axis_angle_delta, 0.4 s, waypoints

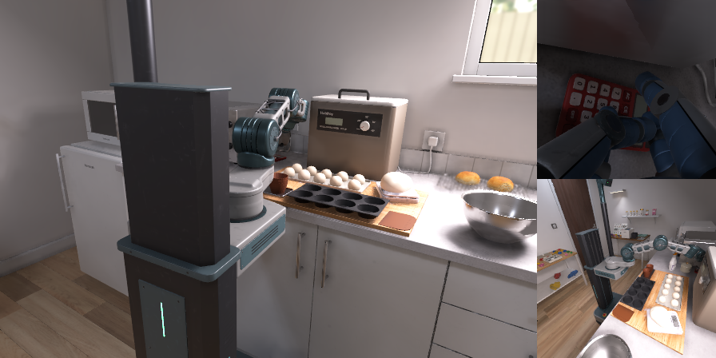R 834 291 914, 40 57 -71, 78 -62 -5, 0, tips 0 24 143, 25 0 168, 0 35 166, -27 0 168. Base. Camera -632 -446 1281, 85 43 -31, 46 -89 2

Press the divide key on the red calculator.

position: 1.9 -2.7 -1.0; rotation: -0.58 -0.40 -0.71 7.4; thumb: 0.0 0.2 -0.2; index: 0.0 0.0 0.0; middle: 0.0 -0.3 -0.1; ring: -0.1 0.0 0.0
